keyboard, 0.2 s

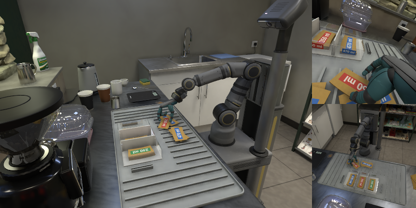R 31 475 878, -9 91 -40, -97 1 24, 28, tips 12 11 104, 12 67 105, 5 37 62. Base. Camera 509, -1 40 92, 100 3 0

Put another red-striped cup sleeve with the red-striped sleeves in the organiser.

> f3 x1
